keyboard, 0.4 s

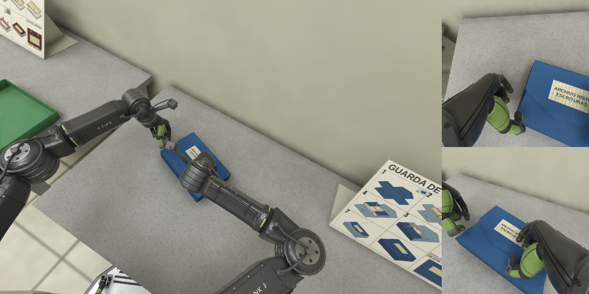R 1 689 357, -32 93 16, 62 8 78, 18, tips 17 24 106, 17 70 108, 6 44 74, -10 40 66, -21 39 59. L -99 709 455, 29 81 -50, -10 -50 -86, 28, tips 16 -17 107, 16 -77 107, 6 -44 75, -10 -40 66, -21 -39 60. Base. Camera 751, 12 83 54, 99 -14 0

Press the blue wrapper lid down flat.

R> d4 f15 w4 k2 q1 j2
